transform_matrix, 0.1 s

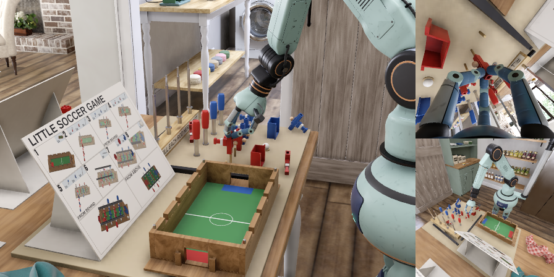R 446 -267 109, 48 -1 -88, 88 -4 48, 8, tips 0 -8 145, 12 6 146, -13 6 146. Base. Camera 146 1052 661, 25 -89 -39, -96 -27 -2
matrix: 0.038 0.878 0.477 0.446 0.999 -0.036 -0.012 -0.267 0.007 0.477 -0.879 0.109; gripper: 0.008; thumb: 0.000 -0.008 0.145; index: 0.012 0.006 0.146; middle: -0.013 0.006 0.146
base: 0.000 0.000 0.000

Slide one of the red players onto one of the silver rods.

matrix: 0.045 0.853 0.519 0.459 0.998 -0.063 0.017 -0.272 0.047 0.517 -0.854 0.149; gripper: 0.000; thumb: 0.000 -0.002 0.142; index: 0.002 0.001 0.140; middle: -0.001 0.001 0.140
